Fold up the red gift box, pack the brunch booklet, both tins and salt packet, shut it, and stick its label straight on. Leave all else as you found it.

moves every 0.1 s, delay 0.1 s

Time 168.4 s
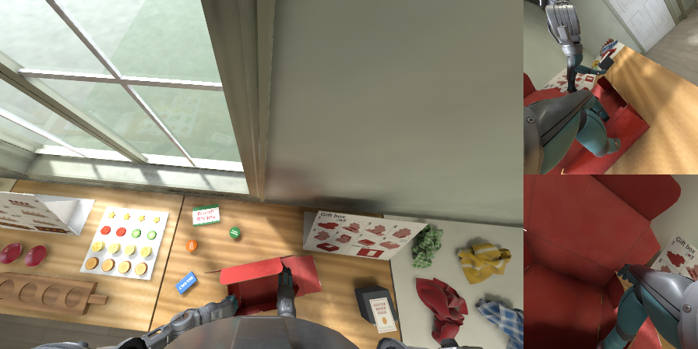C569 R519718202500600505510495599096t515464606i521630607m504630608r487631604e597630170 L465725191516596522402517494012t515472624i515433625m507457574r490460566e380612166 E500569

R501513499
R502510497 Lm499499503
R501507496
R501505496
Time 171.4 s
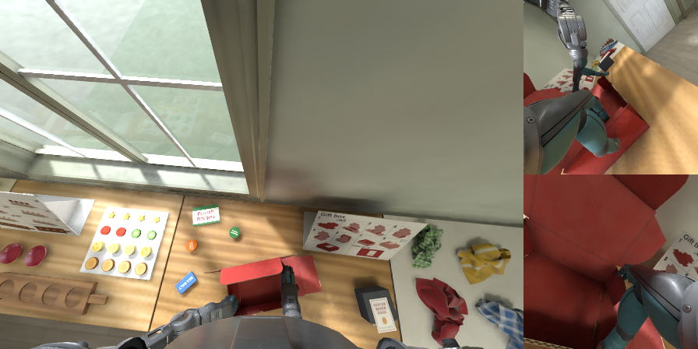C569 R523723203500600505502495600096t515463606i521630607m504631608r487630605e600629172 L465725191516596522402517494012t515472624i515434625m506457574r490460566e380611166 E500569

R501504496
R501505495m500497502
R501505494
R501505495m500494504 Lm500499502
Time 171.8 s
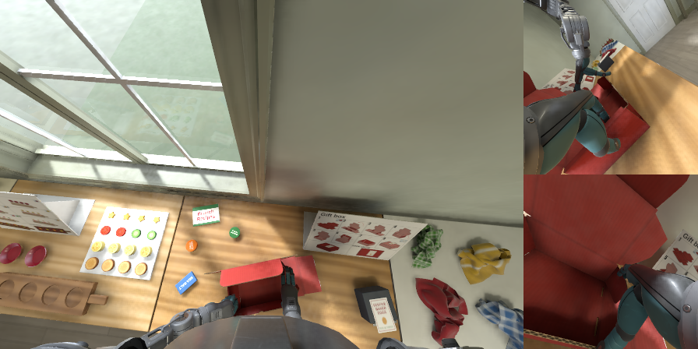C569 R523724201500600506503494600096t515463606i521630607m504634605r487630605e600629172 L465725191516596522402517494012t515472624i515434625m506457574r490460566e380611166 E500569

R501504497t500501501
Rm500493505
R501503499m500492505
Rm500491505
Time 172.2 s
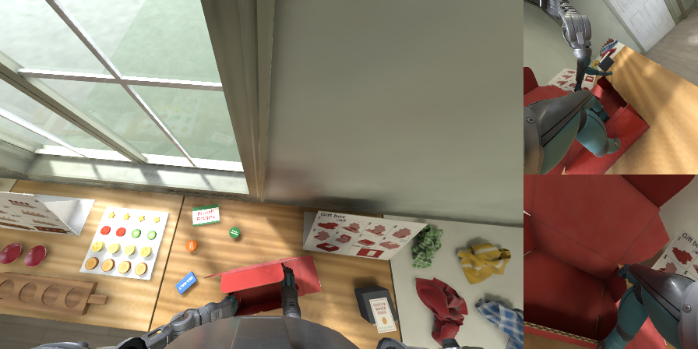C569 R523725201500600507503493600096t515464606i521630607m504634606r487630605e599629171 L465725191516596522402517494012t515472624i515434625m506457574r490460566e380611166 E500569

Rt488508507 Lm500499503
Rt488510508
Rt493508506m501494504
Rt503501501 Li500501500
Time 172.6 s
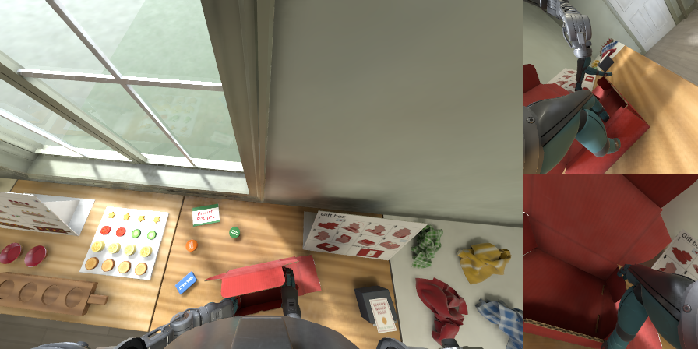C569 R523725200500600507503493600096t505470613i521630607m503632607r487630605e599629171 L465725191516596522402517494012t515472624i515434625m506456574r490460566e380611166 E500569

Rt506498500m500496504
Rt506498499m499496503 Lm500499502
Rt503499500m498497503
hold
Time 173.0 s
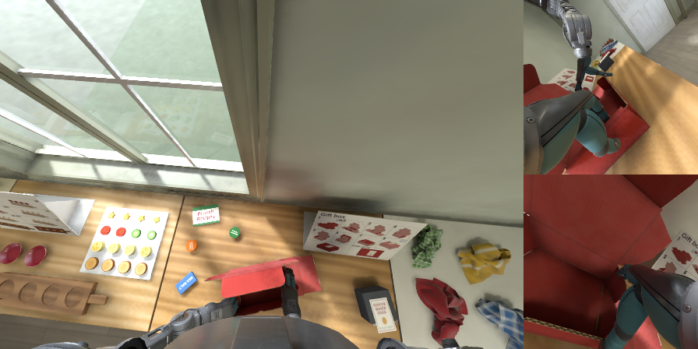C569 R524725200500600507503493600096t511469612i521630607m503632607r487630605e599629171 L465725191516596522402517494012t515472624i515434626m506456574r490460566e380611167 E500569

Lm500500502
hold
hold
L500502500500497498500t500496501m500500501
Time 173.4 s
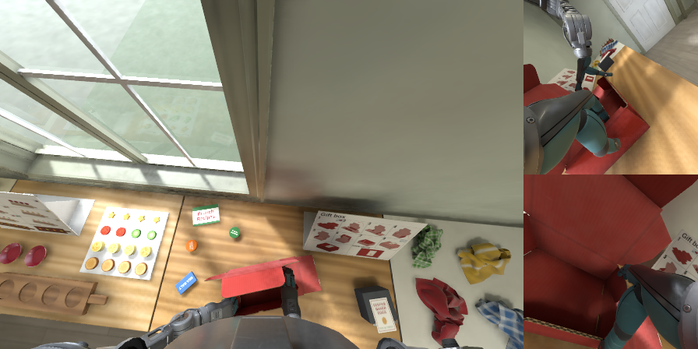C569 R523725200500600507502493600096t511469613i521630607m502633607r487630605e599629171 L465725191516596522402517494012t515472624i515434626m506456574r490460566e380611167 E500569

L500502500501494496500i500501500
L499502500501492496500t500495500
L499503500501492496500t500494500m500500501
L499503501501492495500t500492498i501508498
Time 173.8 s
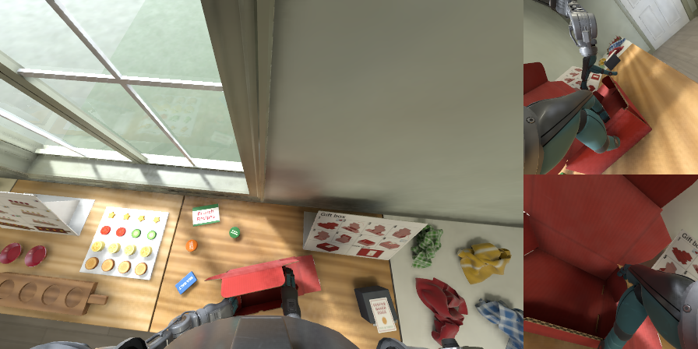C569 R523725200500600507502493600096t511469613i521630607m502633607r487630605e599629171 L465725191519595524404523486009t515469625i515434626m506456574r490460566e385610160 E500569

L499503501501492496500t502480493i503520493m500500498r500500497
L499503501500495498500t504469486i506531487m500500497
Lt504469485i505527487m500500497r500500497
Lt504471485i505522489m500500497r500500497
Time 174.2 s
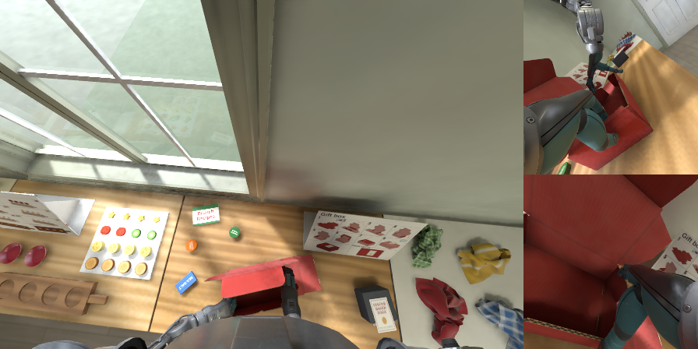C568 R526726201500600507502493600096t511469613i521630607m501634607r487630605e602630173 L467727192521594526406527477000t515462623i516444623m507456570r490460563e393611154 E500569

Lt504472486m500500497r500500497
Lt504475488i504521490m500500497r500500497
L502503501500499501500t503478490i503518492m500500497r500500497
L502506500499499502500t503480492i503516494m500500497
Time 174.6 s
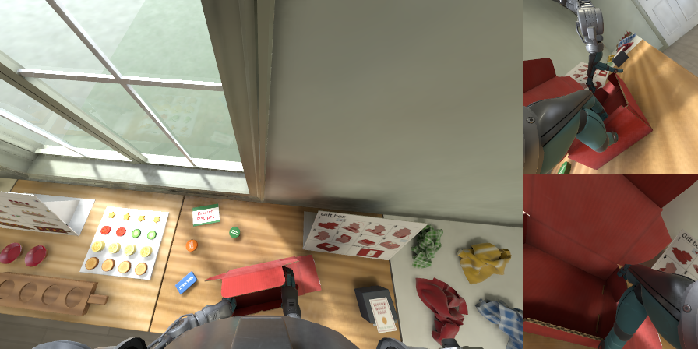C568 R526726201500600507502493600096t511469613i521630607m501634607r487630605e602630173 L467727192520594526406527477000t515461623i516443623m507456567r490459560e393611154 E500569

L502508501499500504500t503482493i503514495m500500497r500499498
L502510501499500505500t504484494m500500497r500499498
L502512501499500505500t503485494i502514494m500500498
L502514501499500505500i501513495r500499499
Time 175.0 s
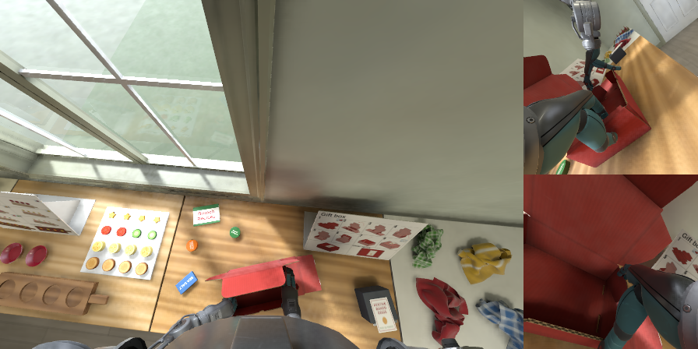C568 R526726201500600507502493600096t511469613i521630607m501634607r487630605e602630173 L467728192515596525405521476000t515461622i518443624m507454563r490459557e394611154 E500569

L502515500499500505500t502486495
L501516500498500505500i502511496r500499499
L500515500
L499515500500500502500
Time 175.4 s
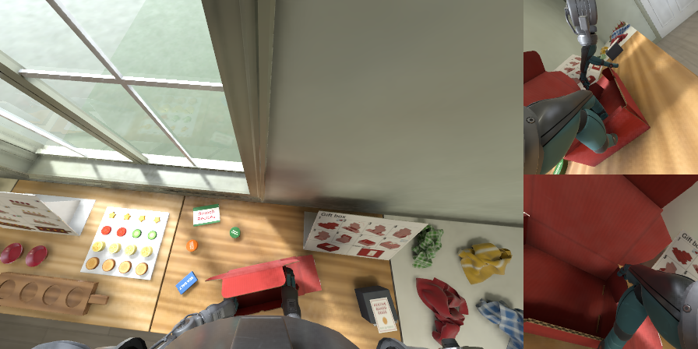C569 R523725200500600507503493600096t511469613i521630607m500633607r487630605e599629171 L465727192510597523404515476000t514463623i517444623m507454561r490457556e391611154 E500569

Li501510496
hold
hold
hold
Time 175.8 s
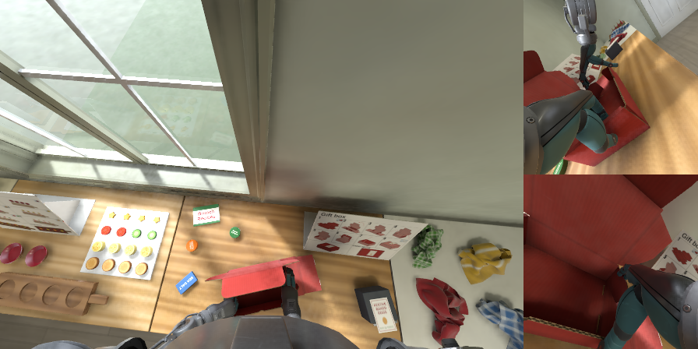C569 R523725200500600507503493600096t511469613i521630607m501633607r487630605e599629171 L465728192509597524404515476000t514463623i517445623m507454561r490457556e391611154 E500569

hold
hold
hold
hold
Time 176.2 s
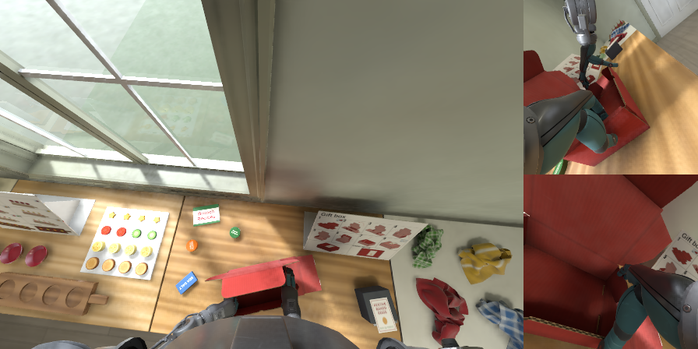C569 R523725200500600507503493600096t511469613i521630607m501633607r487630605e599629171 L465728192509597524404515476000t514463623i517445623m507454561r490457556e391611154 E500569

hold
hold
hold
L499510499t502490497i501506498m500501501
